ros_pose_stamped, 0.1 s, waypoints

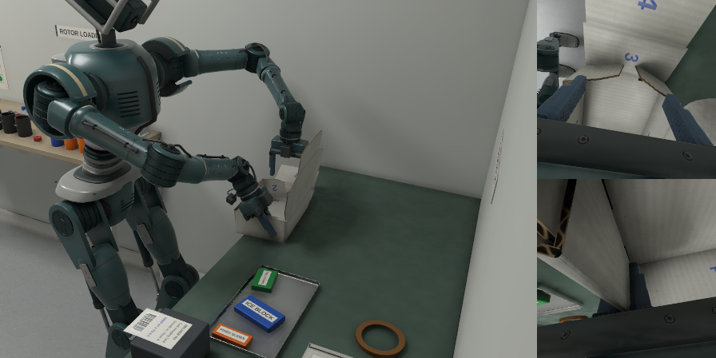R 498 66 833, 56 4 -83, -6 100 1, 9. L 443 299 902, -1 0 -100, 100 6 -1, 96. Base. Camera 984 -1062 1592, -37 82 -44, 91 42 3
right_pose: {position: {x: 0.4982, y: 0.0663, z: 0.8333}, orientation: {x: -0.026, y: 0.955, z: 0.015, w: 0.295}}
right_gripper: {position: 0.0088}
left_pose: {position: {x: 0.4427, y: 0.2992, z: 0.9021}, orientation: {x: -0.685, y: -0.729, z: 0.004, w: 0.003}}
left_gripper: {position: 0.0965}
base: {forward: 0.0000, left: 0.0000, turn_left: 0.000}

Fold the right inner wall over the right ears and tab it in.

right_pose: {position: {x: 0.4982, y: 0.0663, z: 0.8323}, orientation: {x: -0.025, y: 0.954, z: 0.013, w: 0.297}}
right_gripper: {position: 0.0066}
left_pose: {position: {x: 0.4427, y: 0.2992, z: 0.8979}, orientation: {x: -0.679, y: -0.734, z: 0.005, w: 0.001}}
base: {forward: 0.0001, left: -0.0003, turn_left: -0.001}
